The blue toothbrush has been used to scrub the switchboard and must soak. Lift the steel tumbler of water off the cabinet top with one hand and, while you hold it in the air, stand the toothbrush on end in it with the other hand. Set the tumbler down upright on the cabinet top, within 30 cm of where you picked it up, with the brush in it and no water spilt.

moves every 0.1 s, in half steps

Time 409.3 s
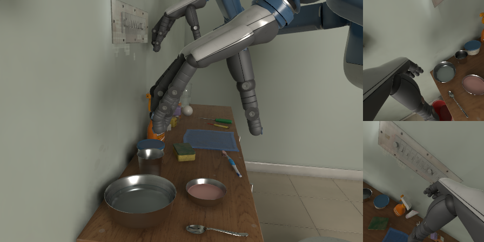C518 R499510501500600500401500511136t521485675i530648677m506649678r482650673l460647646e580486593 L514538362501600499599499488136t521515675i530352677m506351678r482350673l460353646e630517301

R502498502 L502496502
hold
Li501500500m501500500r500515502l500503502
L504498501i503500500m502500500r501559491l502531509
Lm503500500r502584458l509576494
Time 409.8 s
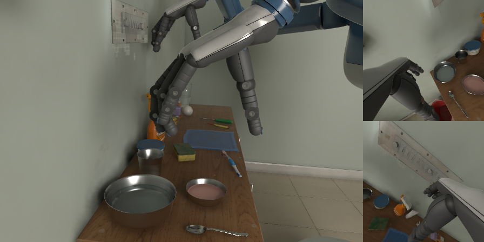C518 R498510501500600500401500511136t521485675i530648677m506649678r482650673l460647646e580486593 L514538362501600500599499488136t521515675i532352677m507351678r483392670l461373654e630517301

Li503499500r503571425l511586454
Lr501533434l507555436
Lr501506465l501514451
L502498502l499498478
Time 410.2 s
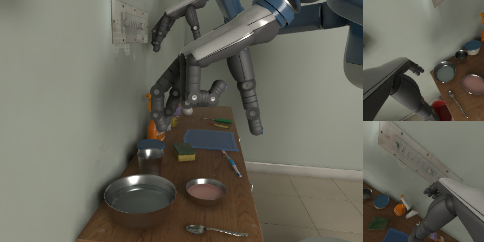C518 R498510501500600500401500511136t521485675i530648677m506649678r482650673l460647646e580486593 L514538362501600500599499488136t521516675i534352677m509351678r485443596l469445591e630517301

Lr501500497l501499492
hold
Ri501500500m501500500r500485502l500497502 Ll501500498
Ri503500500m502500500r501441491l502469509 Lr500499500
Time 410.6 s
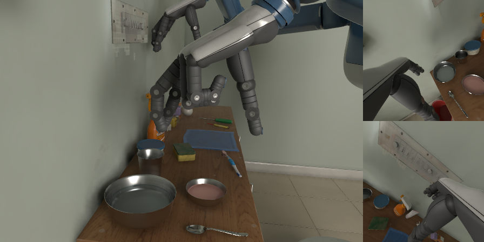C518 R498510501500600500401500511136t521485675i530648677m506649678r482640674l460645647e580486593 L514538362501600500599499488136t521516675i534352677m509351678r486444594l470445586e630517301

Rm503500500r502416458l508424494 Ll500500499
Ri503501500r503429424l510414454
Rr502468435l506446432
Rr501494465l502484451
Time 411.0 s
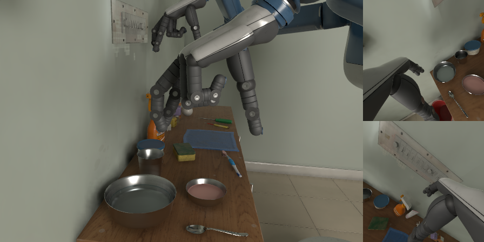C518 R498510501500600500401500511136t521484675i534649677m509649678r485556604l470554607e580486593 L514538362501600500599499488136t521516675i534352677m509351678r486443594l470445585e630517301

Rr501500492l500501479
Ri500499500r501500497 Li500501500
R508504499t500504501i500496501m500496500l501501496 L501500506t500496501i500504501m500504500
R513512494500498500500t500507502i500494501m500493500 L498504512502498502500t500493501i500507500m500507500
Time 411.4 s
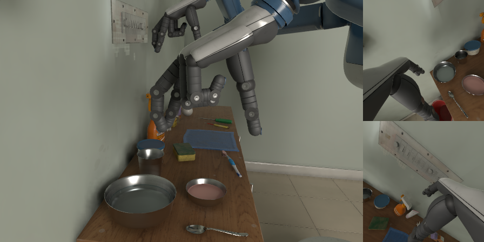C518 R499511501500600500401500511136t521487676i533641679m509647678r486557594l470555586e580486593 L514538363501600500599499488136t521513676i534359679m509353678r486443594l470445585e630518301

R525530482500496500500t500510501i500494499m500490500 L490510526506494501500t500490501i500506499m500510500
R537550467500494500500t500510500i500496498m500489500 L483516541511490502500t500490501i500506499m500511500
R549566455500494500500t500510500m500489500 L475522557515486504500t500490500i500507499m500511500
R554574448500494500500t500510500i500496499m500489500 L470526564515486504500t500490500i500509500m500511500
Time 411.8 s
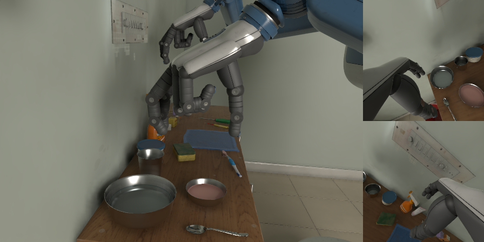C518 R505520494500600500400500508115t522498677i533635678m509635678r486557594l470555585e581492592 L510542370500600507600501495116t522502677i533365678m509365678r486443594l470445585e626524306

R560576445502492500500t500511500i500493500m500489500e499542480 L469526568515486504500t500489500i500510500m500510500
R562576445502492500500t500511500i500490500m500489500e498542478 L469524568515486504500t500495500i500503500m500504500r500500499l501500499
R561574443500492500500t500510500i500490500m500489500e500546478 L471524570517486503500t500482500i500509500m500509499r500500496l501499497
R563576443500492500500t500510500i500490500m500490500e499548472 L469524568517486505500t500499500i500502500m500502500r500501500l501500500
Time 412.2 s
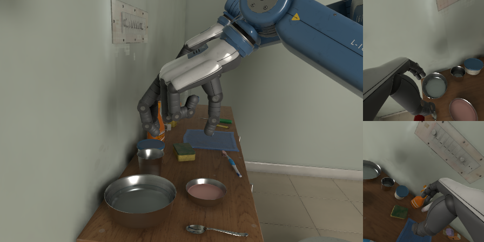C518 R517536483500600501400500503090t522511677i533625678m509621678r486557594l470555585e581501588 L503548384497598517600502505094t522490677i533375678m509375678r486443593l470445584e619535316

R561576443500492500500t500510500i500489500m500490500e499544468 L469524570517484505500t500494500i500504500m500504500r500500501l501500500
R561576443500492498500t500509500i500489500m500489500 L469524570515484504500t500507500i500498500m500497501l500500502
R559576443500492498500t500509500i500489500m500489500 L469526568515486504500
R560578445500492500500t500509500i500489500m500489500 L471530568515486504500i500498500
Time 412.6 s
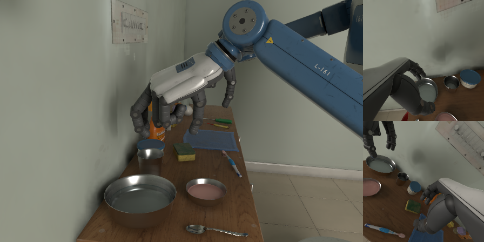C518 R529552471500600502400500497065t522523677i533611678m509607678r486557594l470555585e581511581 L496553399493596528599502516092t521490677i533377678m509376678r486443594l470444585e613545328

R560578445500492500500t500509500i500489500m500489500 L471530566515486506500
R558578448500492500500t500510500i500489500m500489500e506546463 L472530565515486506500
R556580450502492500500t500510500i500489500m500495500e506544464 L472534564515484506500
R553582453500492500500t500509500i500495500m500496500e510546466 L474538561517484503500
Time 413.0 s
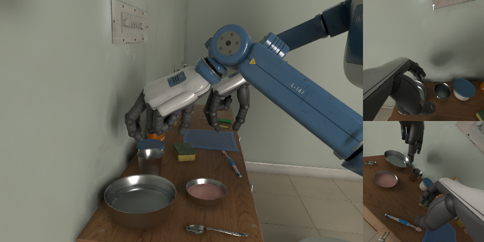C518 R542571458500600503400500491037t522536677i533595678m508595678r486557594l470555585e582521573 L489561415487591539596502528095t521491677i533376678m509375678r486443594l470444585e611554341

R548582458500492500500t500504500i500496500e513546471 L477544555517486503500
R539578465500492500500t500500499e514542477 L481544546515486504500
R528568475500492500500t500506498i500495499m500496499r500501498l500501498e515534483 L488542535513486504500
R520556485t500502500i500499500m501500500r499500500l500500499e515526491 L492536526511488504500
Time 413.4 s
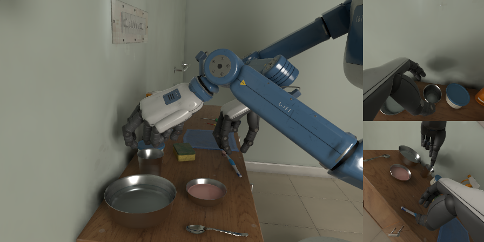C518 R548586451500600504401500486031t522539676i533592678m508592678r486557594l470555585e584530567 L485569423482587546593500536095t521491677i533376678m509375678r486443594l470444585e612562352

R511538494 L497528517
R508524499498498500500m500502500r500500501l500500501 L500518510
R502510502 L501508504500498502500
hold
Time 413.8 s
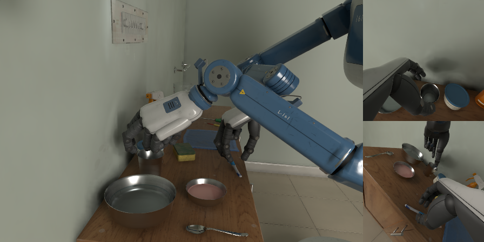C518 R550592450500600503401500484031t522540677i533592678m509593678r486557594l469556585e586532567 L483574425479585548592500539095t521491677i533376678m509375678r486443594l470444585e614565355

hold
R502498502
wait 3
R502496502 L505496503
L505494503
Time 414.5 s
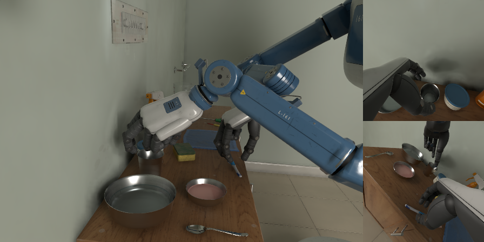C518 R550592450500600503401500484031t522540677i533592678m509593678r486557594l469556585e586533567 L484574425479585548592500539095t521491677i533376678m509375678r486443594l470444585e615565355

R503496504
L502496502
hold
L502500502
R500504502 L501508504
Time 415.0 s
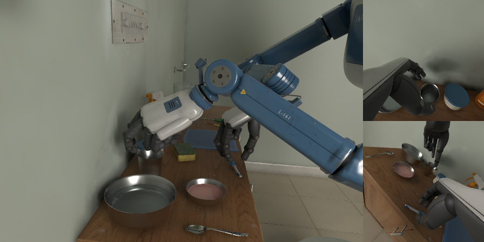C518 R550592451500600503401500484031t522540677i533592678m509593678r486557594l469556585e587532568 L484574425479585548592500539095t521491677i533376678m509375678r486443594l470444585e615565355

R500512502 L499516508
R501524504 L498530512
R499530504 L496538515
R501532504 L495544517
